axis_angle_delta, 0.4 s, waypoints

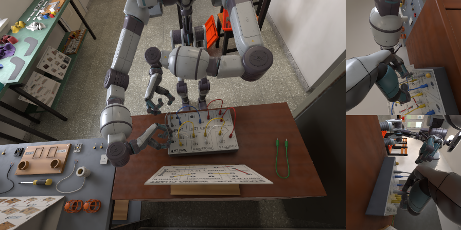R 753 -132 96, 11 87 -49, -94 25 22, 0, tips 22 43 133, 28 67 135, 9 56 79. L 626 -153 153, 65 55 -52, -64 77 0, 28, tips 24 -24 133, 25 -91 135, 9 -54 93. Base. Camera 1030 -27 799, -49 -12 -86, 3 99 -16

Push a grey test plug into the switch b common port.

right position: 0.1 0.1 -1.0; rotation: -0.50 -0.84 0.22 0.2; thumb: 0.5 1.7 -0.9; index: 0.3 -1.4 -0.8; middle: 0.0 0.0 0.0
left position: 0.0 0.0 0.0; gripper: 2.8; thumb: 0.0 0.0 0.1; index: 0.0 0.0 0.0; middle: 0.0 0.0 0.0
base: 0.0 0.0 0.0
